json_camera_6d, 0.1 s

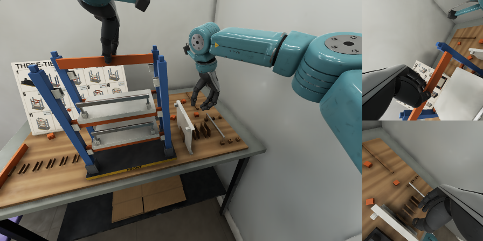R 66 -60 555, -43 78 45, 86 21 47, 27, tips 15 25 124, 21 68 125, 5 68 125. L -188 -161 379, -32 76 57, 16 63 -76, 2, tips 19 -39 122, 23 -57 124, 7 -55 122. Base. Head -16 38. Camera 1279, 0 -79 -61
{"right": {"position": [0.066, -0.060, 0.555], "rotation": [-0.273, -0.590, 0.759, 0.858, 0.207, 0.469], "gripper": 0.027, "thumb": [0.015, 0.025, 0.124], "index": [0.021, 0.068, 0.125], "middle": [0.005, 0.068, 0.125]}, "left": {"position": [-0.188, -0.161, 0.379], "rotation": [0.935, 0.150, 0.322, 0.159, 0.633, -0.757], "gripper": 0.002, "thumb": [0.019, -0.039, 0.122], "index": [0.023, -0.057, 0.124], "middle": [0.007, -0.055, 0.122]}, "base": [0.000, 0.000, 0.000], "head": [-0.278, 0.662]}

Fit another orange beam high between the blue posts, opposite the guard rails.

{"right": {"position": [0.065, -0.060, 0.554], "rotation": [-0.273, -0.590, 0.759, 0.858, 0.206, 0.469], "gripper": 0.028, "thumb": [0.015, 0.026, 0.124], "index": [0.021, 0.068, 0.125], "middle": [0.005, 0.067, 0.124]}, "left": {"position": [-0.189, -0.162, 0.381], "rotation": [0.943, 0.155, 0.293, 0.141, 0.612, -0.778], "gripper": 0.000, "thumb": [0.020, -0.060, 0.113], "index": [0.021, -0.047, 0.120], "middle": [0.005, -0.046, 0.118]}, "base": [0.000, 0.000, 0.000], "head": [-0.277, 0.662]}
